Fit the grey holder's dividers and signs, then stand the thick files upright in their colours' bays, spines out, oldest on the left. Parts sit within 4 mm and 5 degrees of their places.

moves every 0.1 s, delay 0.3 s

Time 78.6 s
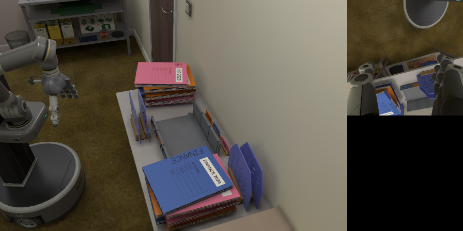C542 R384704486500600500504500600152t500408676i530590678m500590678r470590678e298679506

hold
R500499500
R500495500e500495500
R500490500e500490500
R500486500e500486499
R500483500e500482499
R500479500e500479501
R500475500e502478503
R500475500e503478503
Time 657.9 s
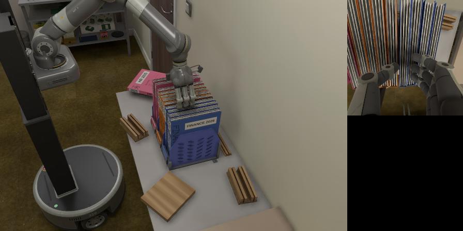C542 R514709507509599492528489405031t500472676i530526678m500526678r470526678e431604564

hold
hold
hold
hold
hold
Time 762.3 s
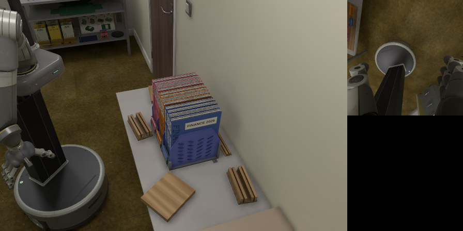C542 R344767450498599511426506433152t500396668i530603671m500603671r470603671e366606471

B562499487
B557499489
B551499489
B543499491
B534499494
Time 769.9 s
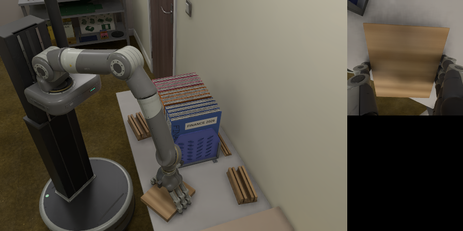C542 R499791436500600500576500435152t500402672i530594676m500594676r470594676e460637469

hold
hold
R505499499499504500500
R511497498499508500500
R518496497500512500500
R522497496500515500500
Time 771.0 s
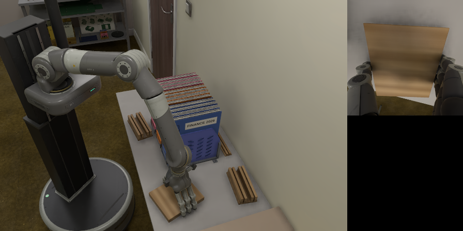C542 R509791434499600500555500417152t500404674i530591677m500591677r470591677e464643474

R516497497499511499500
R512499498500508499500
R507501498500504500500
R503500499499502500500
hold
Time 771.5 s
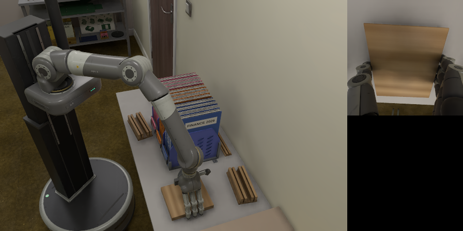C542 R520790432500600500531500405152t500404674i530591678m500591677r470591677e467651478

R499500500
hold
hold
R500502500500500500500t500516506i500491503m500491503r500491503
Rt500505502i500497501m500497501r500497501
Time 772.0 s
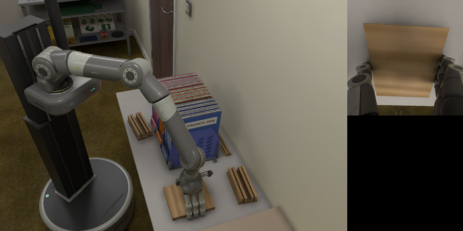C542 R522791432500600500528500404152t500404674i530591678m500591677r470591677e467654478

Rt500499500i500501500m500501500r500501500
Rt500499499i500502499m500502499r500502499
Rt500498499i500503498m500503499r500503499
Rt500497498i500504497m500504498r500504498
Rt500493495i500508495m500509495r500509495
Rt500495496m500507495r500507495
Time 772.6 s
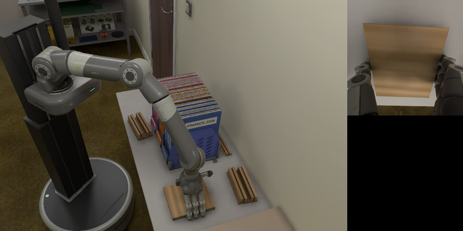C542 R522791432500600500528500404152t500401672i530593677m500593677r470593676e467654478

Rt500497499
Rt500499500
hold
Rt500501500
hold
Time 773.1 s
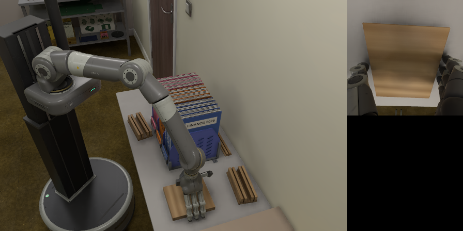C542 R522791432500600500528500404152t500395669i530601672m500601671r470601671e467654478

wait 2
R499486500
R498471500e498474508
R494459501e495462509
R488453503500500499500e492454507
R482450504501500498500e487448508
R478451505e483449507
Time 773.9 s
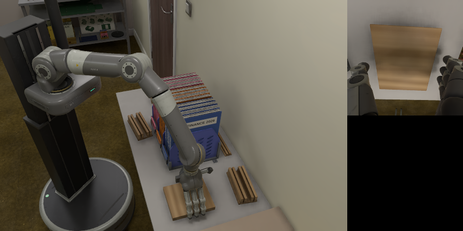C542 R521783432500600500528500404152t500396669i530602671m500602671r470602671e467648479

R477452505501500499500e480451506
R477453505501500498500
R477453505
R477452504501500499500
R478452504502500499500
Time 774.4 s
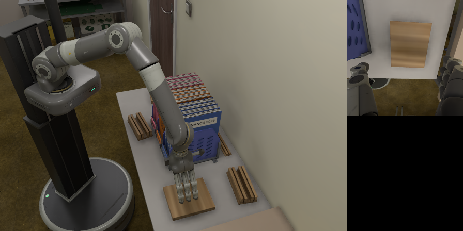C542 R510756434505600501528499404152t500396669i530602671m500602671r470602671e459620483

R477452505502500499500
R478453507501499499500
R478453512501499499500
R479455518501500498500
R481458524501500498500
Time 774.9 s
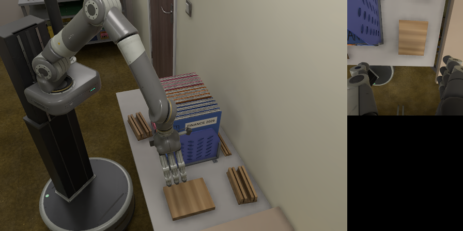C542 R498729437509600502528500404152t500396669i530602671m500602671r470602671e443596488

R483463532501500499500
R486468539501500499500
R489474544501499499500
R491479547501499499500
R494484550502500499500
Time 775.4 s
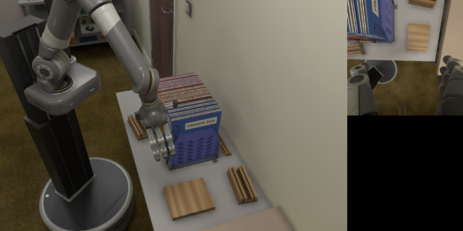C542 R487706450514599503528499404152t500396669i530602671m500602671r470602671e421578497

R495486551
R495486551501500499500
R495486551
R495487550501499499500
R495488548501499498500
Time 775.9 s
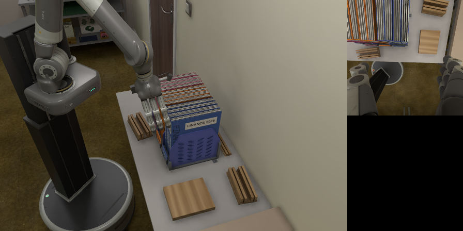C542 R483696477517598505529500404152t500396669i530602671m500602671r470602671e400570506

R496490539
R497493527
R499496514501500500500
R500499505
R500500501
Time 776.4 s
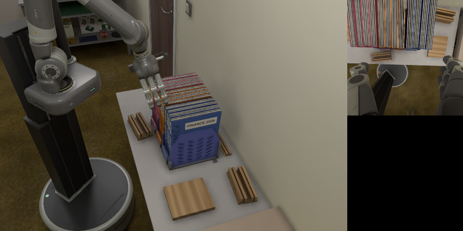C542 R480689502520598505529499404152t500396669i530602671m500602671r470602671e385567507

hold
R500500500
hold
hold
hold
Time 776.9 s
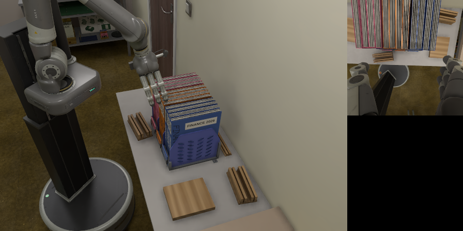C542 R480689505520598506529500404152t500396669i530602671m500602671r470602671e384567507

R495506511501500499500
R489512523
R484517533500500499500
R481521539500500498500
R480523542501499498500
R480523542501499498500
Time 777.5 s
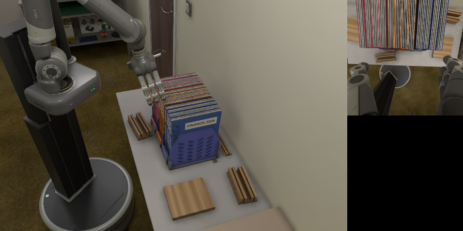C542 R477693511521598506529500404152t500396669i530602671m500602671r470602671e383567507

R482525541501500498500
R483528540501500497500
R484531538502500497500
R486532535502500497500
R490529529
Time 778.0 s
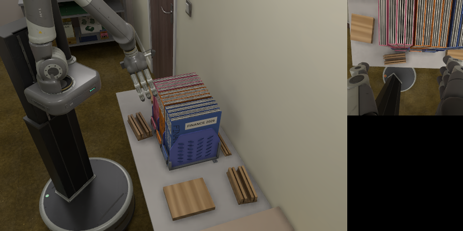C542 R466706534524597507529499404152t500396669i530602671m500602671r470602671e384567510

R494526524501499498500
R495525520
R494526519501500498500
R495527519502500497500
R495528518502500496500
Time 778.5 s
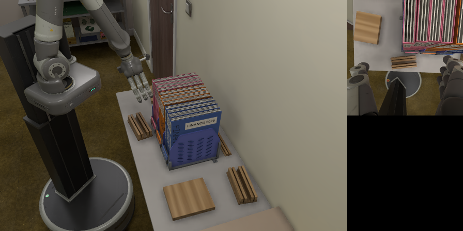C542 R461723551528596508530499405152t500396669i530602671m500602671r470602671e396570522

R495532520501500496500e509524553
R495539524501500496500e511532558
R495542526501500496500e508538560
R494541527501499496500e503541556
R496533522501499497500e502535543
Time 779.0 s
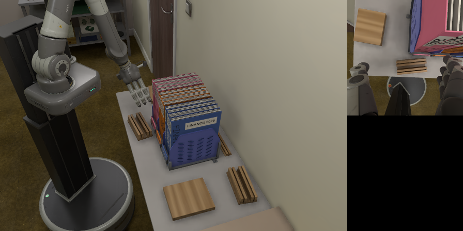C542 R458739562534594511530500405152t500396669i530602671m500602671r470602671e403579547

R500523515501500498500e504524525
R504513508501500499500e508513509
R507506504e511506500
R507502502
R506501502
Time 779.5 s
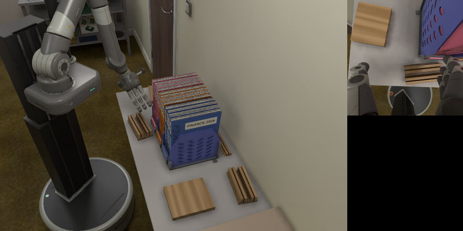C542 R456758574538592512530500405152t500396669i530602671m500602671r470602671e406598573

R504501501
R503500501
R503500501
hold
R499500500
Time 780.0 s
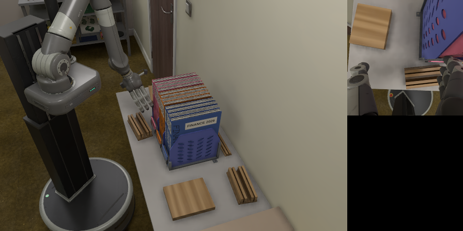C542 R459759575539592512530500405152t500396669i530602671m500602671r470602671e409600573

R495500499i500499501
R491499497
R488498496
R490499497
R495500499
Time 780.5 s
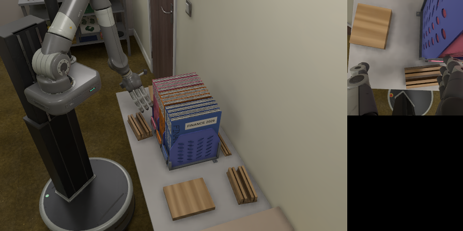C542 R458759575539591512530500405152t500396669i530602671m500602671r470602671e409600574

hold
R500500499
hold
hold
hold
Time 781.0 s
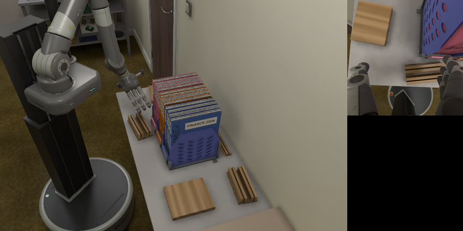C542 R455759574539591512531500405152t500396669i530601672m500602671r470602671e407599574

Re503499497
Re508498493
Re512497490
Re514497489
Re514497489
Re514497488
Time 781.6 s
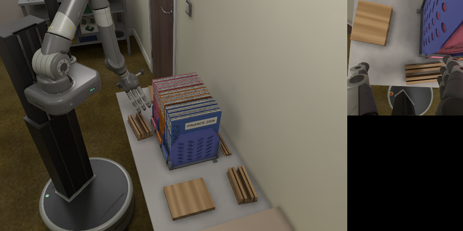C542 R455759574539591512531500405152t500396669i530601672m500602671r470602671e409599572

Re514498488
Re514498488
Re514498487
Re515499486
Re515499486
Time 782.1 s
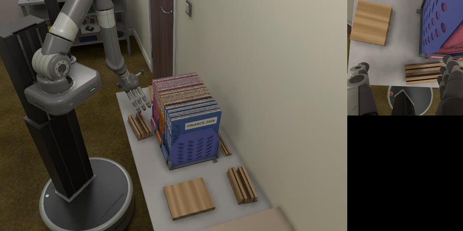C542 R455759574539591512530500405152t500396669i530601672m500602671r470602671e416597566

Re515500486
Re516500486
Re516501485
Re516502484
Re516502483
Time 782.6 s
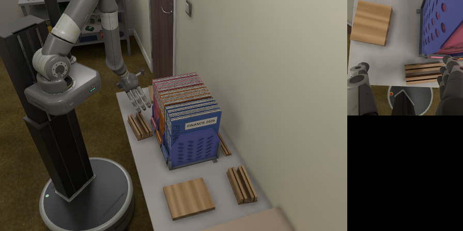C542 R455759574539591512531500405152t500396669i530601672m500602671r470602671e424597559

Re516503483
Re517503483
Re517504482
Re517505481
Re517506480
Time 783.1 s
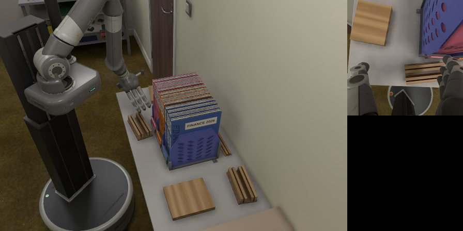C542 R455759574539591512531500405152t500396669i530601672m500602671r470602671e432598551

Re517507480
R499499501e515506481
R493494508500500502500e501498493
R486488517499500504500e484487507
R480482526498500505500
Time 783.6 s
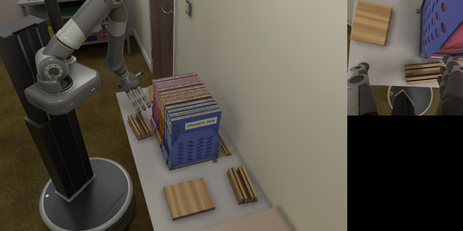C542 R455759574539592512530500405152t500396669i530601672m500602671r470602671e442600541

R476479531498500506500
R476479531498500507500
R478480529498500507500
R478480529498500507500e487491499
R477480530498500507500e499496493
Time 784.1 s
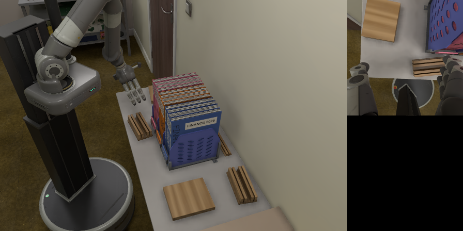C542 R447751584532594510530500405152t500396669i530601672m500602671r470602671e432593544

R478481528498500507500e503499494
R482485522499500506500
R488491514499499504500
R495496506
hold
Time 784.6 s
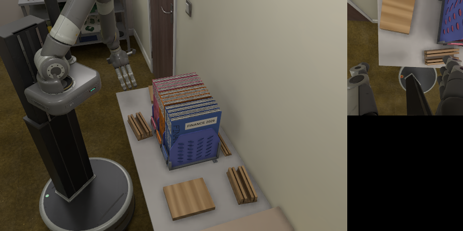C542 R434740600520598506530500405152t500396669i530601672m500602671r470602671e425588545

hold
hold
hold
hold
hold
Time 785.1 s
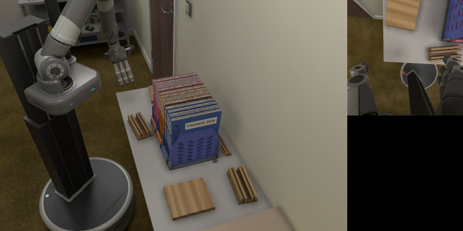C542 R430737604517598505531500405152t500396669i530601672m500602671r470602671e426589544

hold
hold
hold
hold
hold
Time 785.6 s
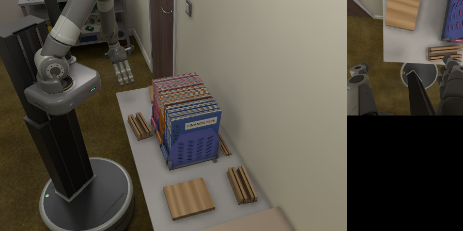C542 R430738604516599505531500405152t500396669i530601672m500602671r470602671e426589544

done
